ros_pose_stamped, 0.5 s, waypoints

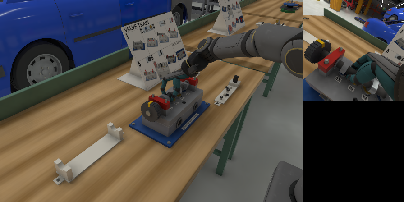R 567 -55 954, -8 33 -94, 100 1 -8, 11, tips 12 26 104, 16 50 105, 3 49 104. Base. Camera 228 527 1388, 48 -68 -56, -80 -59 3
pose: {position: {x: 0.5671, y: -0.0554, z: 0.9537}, orientation: {x: -0.696, y: -0.696, z: -0.092, w: 0.148}}
gripper: {position: 0.0109}
thumb: {thumb_x: 0.0118, thumb_y: 0.0261, thumb_z: 0.1040}
index: {index_x: 0.0159, index_y: 0.0499, index_z: 0.1051}
middle: {middle_x: 0.0032, middle_y: 0.0492, middle_z: 0.1038}
base: {forward: 0.0000, left: 0.0000, turn_left: 0.000}

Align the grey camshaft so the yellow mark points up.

pose: {position: {x: 0.5680, y: -0.0563, z: 0.9585}, orientation: {x: -0.697, y: -0.696, z: -0.120, w: 0.121}}
gripper: {position: 0.0000}
thumb: {thumb_x: 0.0156, thumb_y: 0.0537, thumb_z: 0.0919}
index: {index_x: 0.0168, index_y: 0.0309, index_z: 0.0965}
middle: {middle_x: 0.0036, middle_y: 0.0432, middle_z: 0.1011}
